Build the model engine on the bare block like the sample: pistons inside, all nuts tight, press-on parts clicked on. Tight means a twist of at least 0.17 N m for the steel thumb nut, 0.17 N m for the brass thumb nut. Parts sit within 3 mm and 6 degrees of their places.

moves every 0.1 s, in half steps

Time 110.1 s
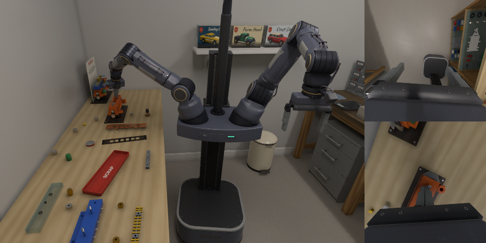C528 R382648623484596521581501559000e431560552 L604597418500600500400500507110e623528494

R504490501
R503478503
R501458502
R501444496500498500538
R490446467500492500500e512472470
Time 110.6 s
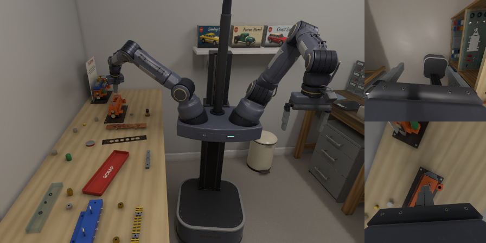C528 R382639623484597520580501560000e433557551 L603597419500600500400500507110e623528494

R479462435502486500500
R470488406501480502500
R467508399501478502500
R466516397500478502500
R464516394500478502500
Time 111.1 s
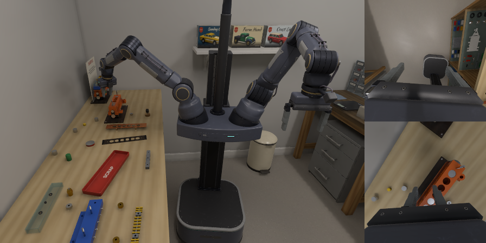C528 R373638597479596518568501574038e436550538 L603597418500600500400500507110e623528494

R466518397501476502500
R464518394501476504500
R464516394501478504500
R466516395501478502500
R464516394500476502500
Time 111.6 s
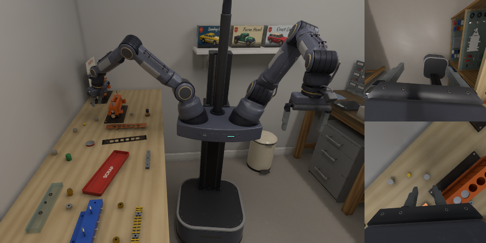C528 R364643569473595514551501586038e438547528 L604597418500600500400500507110e623528494

R465518392500476502500
R465516399501478502500
R466516395501476502500
R466516397501476504500
R465518392499476504500
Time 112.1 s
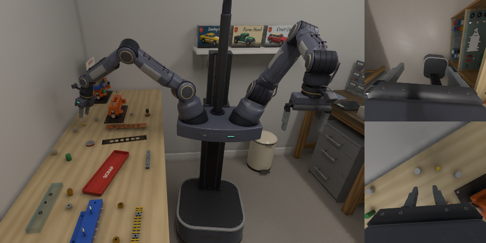C528 R354648541468594509531502595038e437550519 L603597418500600500400500507110e623528494

R464516394499476504500
R466516397501478502500
R466516395501476502500
R465516392501476502500
R465514399499478504500
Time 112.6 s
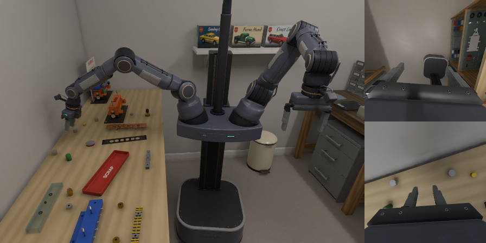C528 R346652515466594504512501599038e434558509 L603597418500600500400500507110e623528494

R466516395499476504500
R466516395501476504500
R467514399501478502500
R475510418500482502500
R483508444500488502500
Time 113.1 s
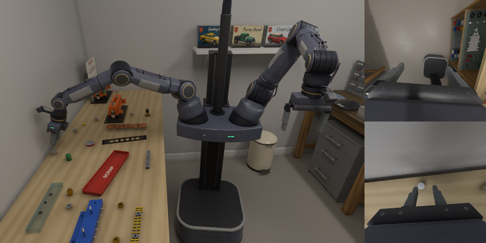C528 R337657487464593497491500600038e430571501 L603597418500600500400500507110e623528494

R491502471500492502500
hold
hold
hold
R500516502
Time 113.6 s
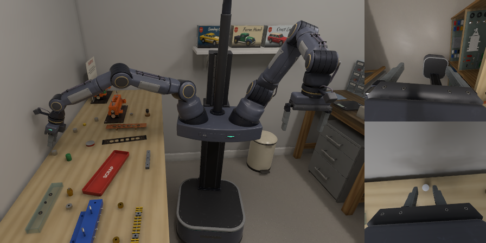C528 R336658485463593496489500599038e430574501 L604597418500600500400500507110e623528494

R498534501
R498546501500502502500
R498542501
R500538502
R500528500
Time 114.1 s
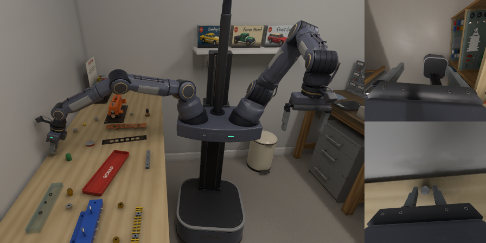C528 R335669485463593496490500599038e427581500 L603597418500600500400500507110e623528494

R502516500
hold
hold
R501496502500500500492
R501498502
hold
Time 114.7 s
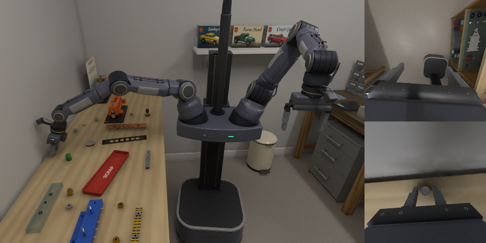C528 R335671485463593496490500599038e427583500 L604597418500600500400500507110e623528494

hold
R503496503500500500492
R504496501500500500492
R502496500500498500492
hold
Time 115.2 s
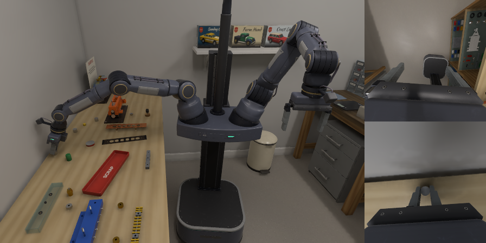C528 R335670485463593496489500599023e427583500 L604597418500600500400500507110e623528494

hold
R501498502500502500492
hold
hold
hold
R510480517500504500500
